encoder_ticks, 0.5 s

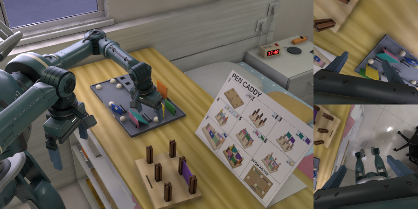R joints 124 21 -89 101 -56 96 -98, 352 -27 332, 0 0 -100, 0 -100 0, 110. L joints 80 83 -79 118 78 -93 -72, 383 423 126, 9 19 -98, -96 28 -4, 92. Torso joints 413. Base. Camera 799 -563 980, -29 74 -60, 93 37 1
3463,2283,1033,3194,1413,3143,936,110,2954,2997,1153,3386,2930,987,1226,92,413,0,0,2048

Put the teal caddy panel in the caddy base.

3466,2282,1035,3189,1415,3146,934,110,2932,3217,1103,3487,2887,1120,920,92,410,0,0,2048
